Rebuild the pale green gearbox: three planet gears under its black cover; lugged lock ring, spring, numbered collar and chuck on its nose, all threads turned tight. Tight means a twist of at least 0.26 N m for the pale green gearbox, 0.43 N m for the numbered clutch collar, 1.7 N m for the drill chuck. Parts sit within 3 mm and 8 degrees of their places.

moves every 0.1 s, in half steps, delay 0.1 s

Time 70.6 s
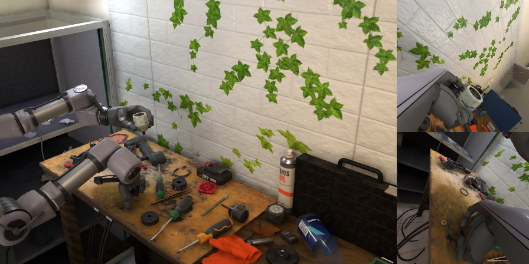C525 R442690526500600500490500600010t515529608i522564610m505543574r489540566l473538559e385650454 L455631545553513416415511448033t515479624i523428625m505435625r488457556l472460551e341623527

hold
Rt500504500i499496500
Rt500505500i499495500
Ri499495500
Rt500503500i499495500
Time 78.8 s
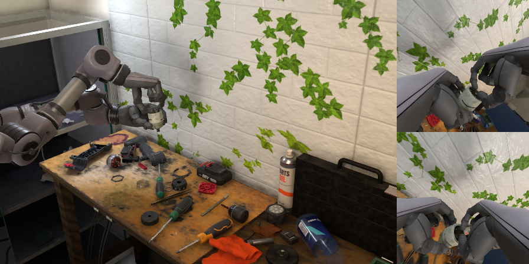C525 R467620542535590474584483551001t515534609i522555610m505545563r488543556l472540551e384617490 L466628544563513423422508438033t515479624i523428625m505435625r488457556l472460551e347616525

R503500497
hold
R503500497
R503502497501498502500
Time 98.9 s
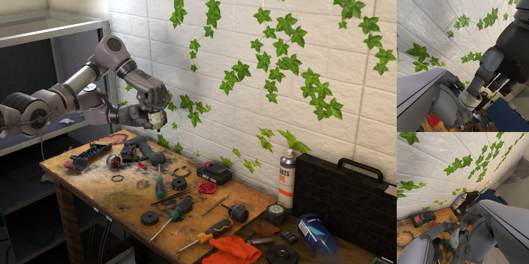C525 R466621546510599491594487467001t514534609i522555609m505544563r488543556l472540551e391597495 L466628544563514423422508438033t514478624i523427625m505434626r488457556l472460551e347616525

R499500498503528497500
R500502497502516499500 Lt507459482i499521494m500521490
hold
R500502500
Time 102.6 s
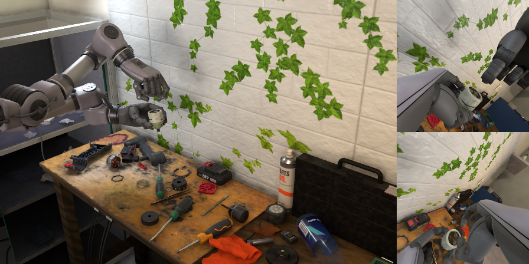C525 R465612544510599492591487461014t515526611i523568614m505543578r489540566l473538559e391594496 L466628544563514423422508438033t515478624i523427625m505435626r488457556l472460551e347616525

Rt500469506i503528503m500557535
Ri501513499m500546515
Rt500492498i501505499m500527502
hold
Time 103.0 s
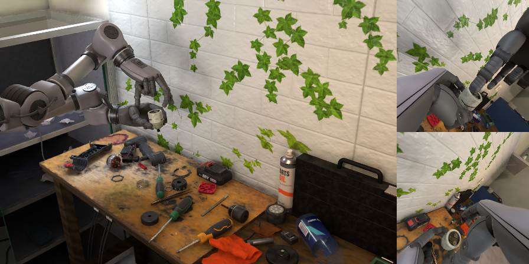C525 R465612544510599492591487461094t515491624i526604625m505597626r489540566l473538559e391594496 L466628544563514423422508438033t515478624i523427625m505434626r488457556l472460551e347616525

hold
R502500490498494501500t500504501i500497501m500500499
R503498476500488503500t500509502i499494501m500496500
R503500460500482503500t500512501i499491501m500493500
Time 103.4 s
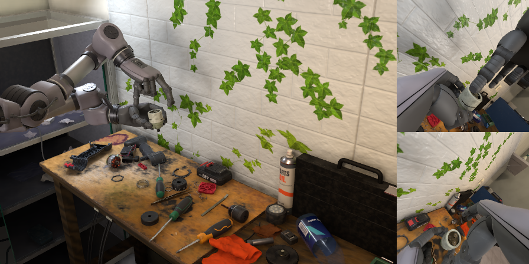C525 R465612543510599491592487463096t515489623i526605625m505606625r489540566l473538559e391595495 L466628544563514423422508438033t515478624i523427625m505434626r488457556l472460551e347616525

R501504449500476503500t500512500i499491500m500490500
R500516442501472504500t500510500i499491500m500490500
R500528442501468504500t500504500i499491500m500489500
R498546446501466504500t500503500i500496500m500495500
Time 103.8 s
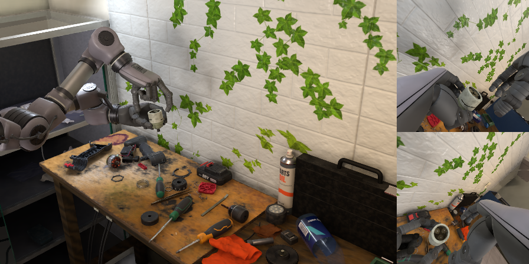C525 R465613533509599494597490479075t515504624i525592626m505595625r489540566l473538559e390610491 L466628544563514423422508438033t515478624i523427625m505434626r488457556l472460551e347616525

R495562449501466504500i500497500m500495500
R493580456501466504500t500505500i500501500m500499500
R493590461501466504500t500509500i500498500m500497500r500500498l500500498
R492594464498468504500t500499500i500499500r500499500l500499500
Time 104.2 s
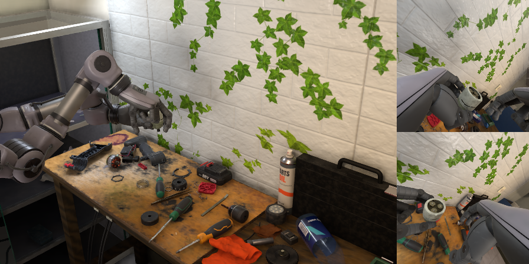C525 R464626522507600497600493505065t515507624i524587626m505588625r489540566l473538559e386628481 L466628544563514423422508438033t515478624i523427625m505434626r488457556l472460551e347616525

R495592464498468504500t500497500r500500501l500500501
R494594466501468504500r500500501l500500501
R494594466502468506500
R492596464501468504500
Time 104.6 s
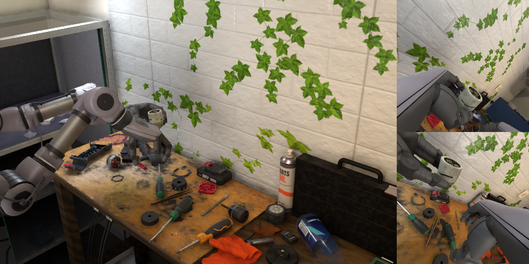C525 R463647514505600498596496529063t515508624i524587626m505586625r489540566l473537560e382643468 L466628544563514423422508438033t515478624i523427625m505434626r488457556l472460551e347616525

R494590466501470504500
R495582470501472504500
R496570474501476504500
R497550481501482502500
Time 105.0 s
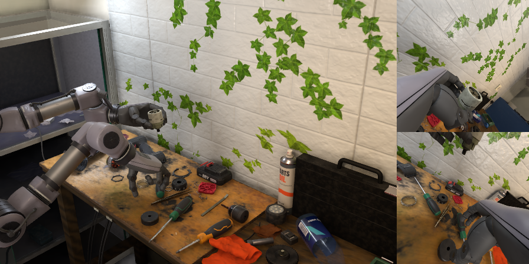C525 R461666507501600499586499551064t515508624i524587626m505586625r489540566l473537559e381652452 L466628544563514423422508438033t515478624i523427625m505434626r488457556l472460551e347616525

R498534489501488502500
R500516494
R500506497
R500500500 Lt506459483i499521494
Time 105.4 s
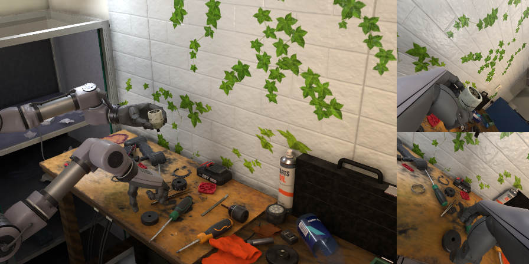C525 R461674504500600500581500559064t515508624i524587626m505586625r489540566l473537559e381655445 L466628544563514423422508438033t515478624i523427625m505434626r488457556l472460551e347616525

hold
R500502500
R500514500
R500528500
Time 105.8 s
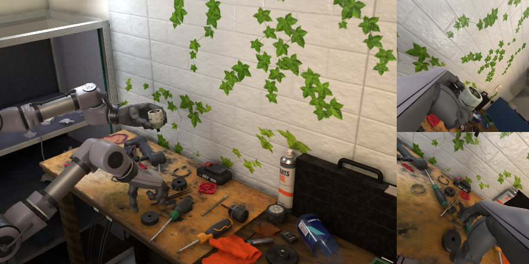C525 R461675504500600500581500558064t515508624i524587626m505586625r489540566l473537559e381655445 L466628544563514423422508438033t515478624i523427625m505435626r488457556l472460551e347616525

R498538501
R498540501
R501534502
R501526502
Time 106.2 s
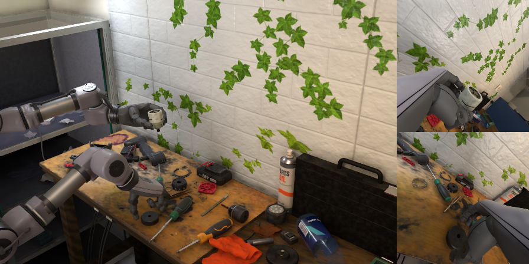C525 R460682504500600500581500558064t515508624i524587626m505586625r489540566l473537559e379656444 L466628544563514423422508438033t515478624i523427625m505435626r488457556l472460551e347616525

R500514500
hold
hold
R502500499
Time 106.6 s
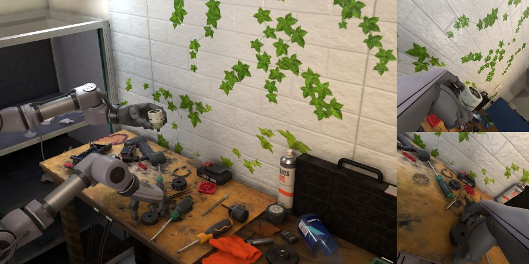C525 R460686504500600500581500558064t515508624i524587626m505586625r489540566l473537559e378657443 L466628544563514423422508438033t515478624i523427625m505435626r488457556l472460551e347616525

Rt500502500m500498500
Rt500505500i500496500m500495500
Rm500495500
Rt500505500i500496500m500495500
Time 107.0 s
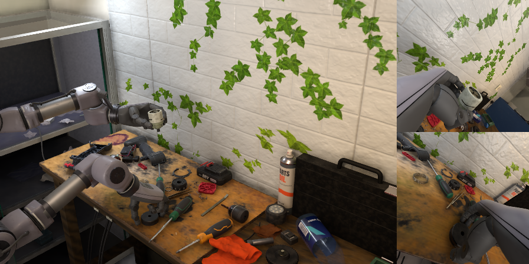C525 R461686504500600500581500558058t515511624i524584626m505583625r489540566l473537559e378657443 L466628544563514423422508438033t515478624i523427625m505435626r488457556l472460551e347616525

Rt500504500i500496500m500495500
Rt500504500i500496500m500495500
Rt500504500i500495500m500495500
Rt500499500i500495500m500501500
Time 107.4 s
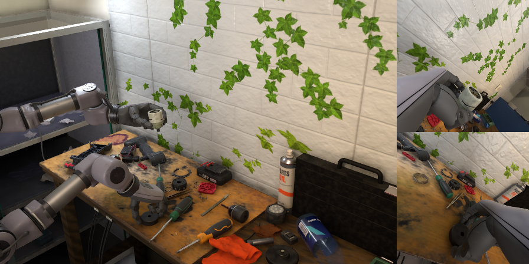C525 R461686504500600500581500558049t515514624i523579626m505578625r489540566l473537559e378657443 L466628544563514423422508438033t515478624i523427625m505435626r488457556l472460551e347616525

Ri499494500m500501500
Rt500505499i500498499m500497499
Rt501517498i500494499m500491498r500500497l500500498
Rt502527495i499490498m500488497
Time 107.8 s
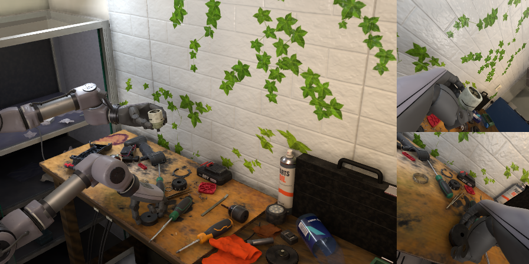C525 R461686504500600500581500558048t515514624i523577625m505577625r489540566l473537559e378657443 L466628544563514423422508438033t515478624i523427625m505435626r488457556l472460551e347616525

Rt502527495i499488498m500487497r500500497l500500497
Rt502527494i499486497m500486496r500500497
Rr500500497l500500498
Rr500500497l500500498
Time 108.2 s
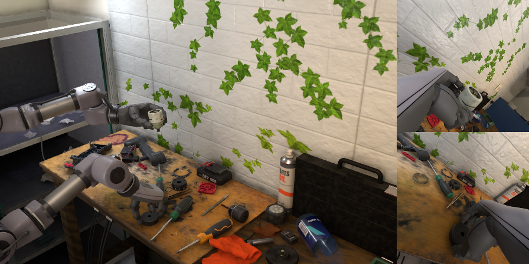C525 R461686504500600500581500558045t515516624i523576625m505576625r489540562l473538556e378657443 L466628544563514423422508438033t515478624i523427625m505435626r488457556l472460551e347616525

Ri499487498r500501497l500500498
R501498502t503532491i499484497m500484495l500501498 L500500500501500502500
R501482502t505542486i498479495m500479493r500501498l500501498 L493508501503502503500
R501464502t505543485i498478495m500478493r500501498l500501498 L484518503505504506500
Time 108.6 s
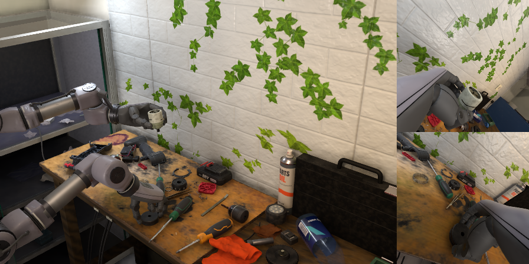C525 R461685504500600500581500558045t515517624i523576625m505577625r488541558l473538554e378657443 L466629544563515423422508438033t515478624i523427625m505435626r488457556l472460551e347616525

R500440503500496500500t505544484i498476494m500476492l500501498 L473528508508506509500
R500422506500492500500r500501499 L467534508511506512500
R501420513500480500500 L473530505509506511500
R500426521498470501500 L481520503507504508500
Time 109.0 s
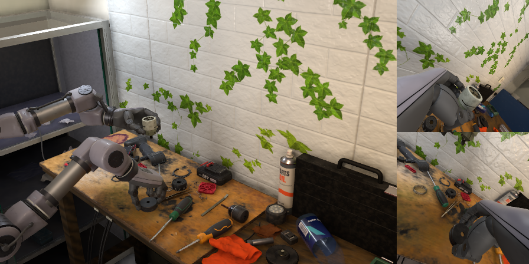C525 R460671505500600500578500562044t515517625i523576625m505576625r488542556l472539551e381655445 L460636545558524422419506441033t515478624i523427625m505435626r488457556l472460551e344621524

R502432527498464501500 L491510502
R502436527500462500500
R500438527500462500500
R500440527500462500500
